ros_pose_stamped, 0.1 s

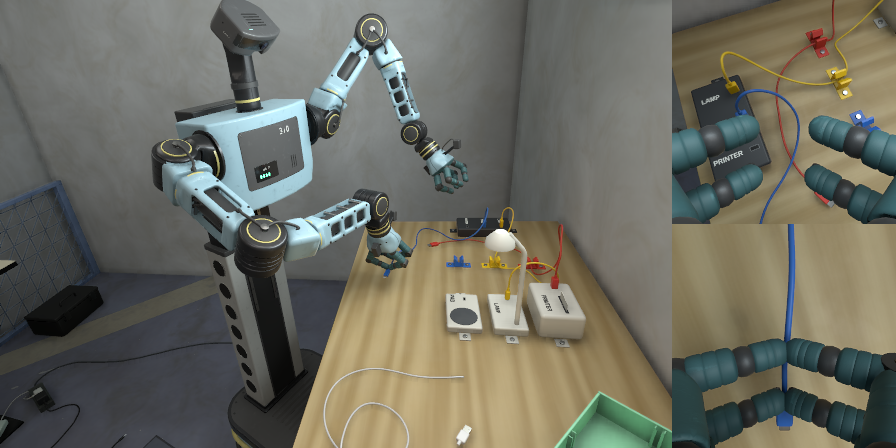R 366 130 45, 3 32 -95, 99 14 8, 0, tips 19 -4 110, 19 7 110, -19 6 109, -19 -6 109. L 434 418 172, 67 5 -74, 7 -100 0, 27, tips 19 22 109, 19 -22 109, -19 -22 109, -19 21 109. Base. Camera 860 -629 617, -60 67 -43, 77 62 -11
right_pose: {position: {x: 0.3657, y: 0.1304, z: 0.0452}, orientation: {x: -0.640, y: -0.751, z: -0.134, w: 0.094}}
right_gripper: {position: 0.0000}
right_thumb: {thumb_x: 0.0186, thumb_y: -0.0045, thumb_z: 0.1096}
right_index: {index_x: 0.0186, index_y: 0.0074, index_z: 0.1098}
right_middle: {middle_x: -0.0186, middle_y: 0.0062, middle_z: 0.1088}
right_ring: {ring_x: -0.0186, ring_y: -0.0059, ring_z: 0.1088}
left_pose: {position: {x: 0.4344, y: 0.4183, z: 0.1725}, orientation: {x: -0.932, y: -0.032, z: -0.362, w: 0.014}}
left_gripper: {position: 0.0272}
left_thumb: {thumb_x: 0.0186, thumb_y: 0.0215, thumb_z: 0.1087}
left_index: {index_x: 0.0186, index_y: -0.0219, index_z: 0.1089}
left_middle: {middle_x: -0.0186, middle_y: -0.0216, middle_z: 0.1090}
left_ring: {ring_x: -0.0186, ring_y: 0.0214, ring_z: 0.1088}
base: {forward: 0.0000, left: 0.0000, turn_left: 0.000}

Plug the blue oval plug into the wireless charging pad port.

right_pose: {position: {x: 0.3864, y: 0.1225, z: 0.0536}, orientation: {x: -0.675, y: -0.683, z: -0.226, w: 0.163}}
right_thumb: {thumb_x: 0.0186, thumb_y: 0.0055, thumb_z: 0.1006}
right_index: {index_x: 0.0186, index_y: -0.0086, index_z: 0.0958}
right_middle: {middle_x: -0.0186, middle_y: -0.0078, middle_z: 0.0967}
right_ring: {ring_x: -0.0186, ring_y: 0.0081, ring_z: 0.0968}
left_pose: {position: {x: 0.4343, y: 0.4184, z: 0.1724}, orientation: {x: -0.932, y: -0.032, z: -0.362, w: 0.014}}
left_thumb: {thumb_x: 0.0186, thumb_y: 0.0216, thumb_z: 0.1086}
left_index: {index_x: 0.0186, index_y: -0.0219, index_z: 0.1088}
left_middle: {middle_x: -0.0186, middle_y: -0.0214, middle_z: 0.1089}
left_ring: {ring_x: -0.0186, ring_y: 0.0212, ring_z: 0.1087}
